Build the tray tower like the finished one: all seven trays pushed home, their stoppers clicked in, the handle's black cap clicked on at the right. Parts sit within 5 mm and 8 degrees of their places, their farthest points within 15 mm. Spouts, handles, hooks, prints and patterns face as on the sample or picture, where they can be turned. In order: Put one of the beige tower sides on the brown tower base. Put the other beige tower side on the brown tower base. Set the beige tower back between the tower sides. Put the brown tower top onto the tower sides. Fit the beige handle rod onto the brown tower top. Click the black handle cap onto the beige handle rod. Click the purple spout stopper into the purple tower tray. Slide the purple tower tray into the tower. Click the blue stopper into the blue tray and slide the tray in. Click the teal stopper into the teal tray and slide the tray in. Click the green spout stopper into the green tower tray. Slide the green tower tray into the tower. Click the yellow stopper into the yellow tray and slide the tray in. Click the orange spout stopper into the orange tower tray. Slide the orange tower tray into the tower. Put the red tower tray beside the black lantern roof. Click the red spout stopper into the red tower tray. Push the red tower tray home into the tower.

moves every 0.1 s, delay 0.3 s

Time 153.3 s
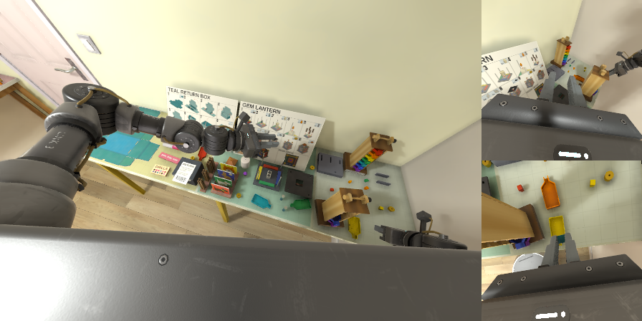C557 R633666283510590542598499479014e661549238 L533611348594528522523500403024e410566336

R443500493497483500500
R443500493498482500500e493537504
R442500492498481500500e491540505
R443500493498480501500e488541504
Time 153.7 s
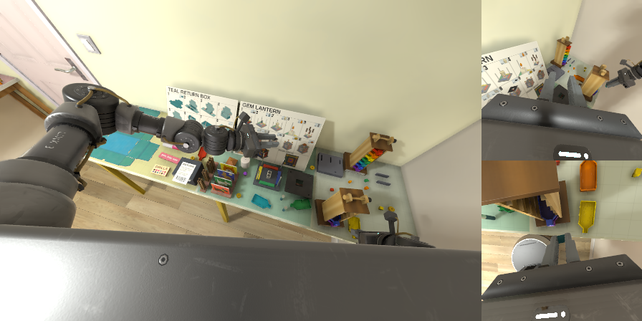C557 R609666280501592538600498500014e661561238 L533611348594528522523500403024e410566336

R442501492498480501500
R442501494499480501500
R444502496499480501500
R448505503500481502500
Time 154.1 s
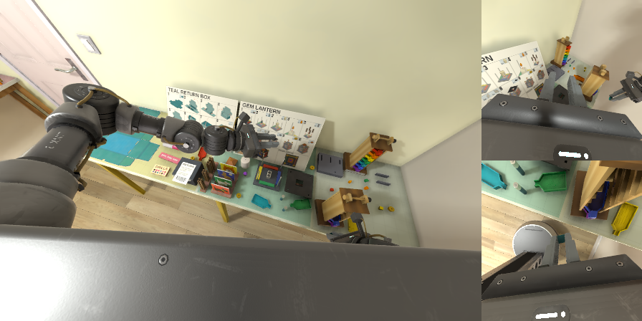C557 R584666277491593534596499529014e657578239 L533611348594528522523500403024e410566336

R455509511500483502500e479525559
R462515520500483502500e476516574
R469521531500483501500e474509574
R475525539501483501500e475504558
